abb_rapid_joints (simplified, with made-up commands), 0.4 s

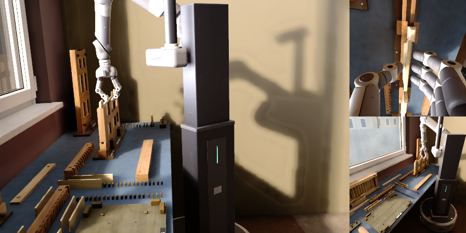R joints -70 51 -42 117 43 45 100, 437 247 250, -4 -6 -100, -52 -85 7, 17, tips 0 -22 176, 30 19 179, 0 19 178, -30 19 178. Torso joints 983. Base. Camera -1325 981 529, 82 -53 -21, -55 -83 -4
MoveAbsJ [-69.8,51.1,-42.1,116.9,42.8,44.8,100.1], v10, fine, tool0;
g_MoveTo 17.3;
Set_thumb [0.0,-22.0,176.2];
Set_index [30.3,19.0,178.6];
Set_middle [0.0,18.6,178.2];
Set_ring [-30.3,18.7,178.1];
Set_torso [982.5];
Set_base [0.0,0.0,0.0];

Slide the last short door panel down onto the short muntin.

MoveAbsJ [-72.8,46.8,-46.3,117.9,37.0,48.7,102.2], v150, fine, tool0;
g_MoveTo 17.1;
Set_thumb [0.0,-21.6,176.1];
Set_index [30.3,20.1,178.6];
Set_middle [0.0,19.6,178.2];
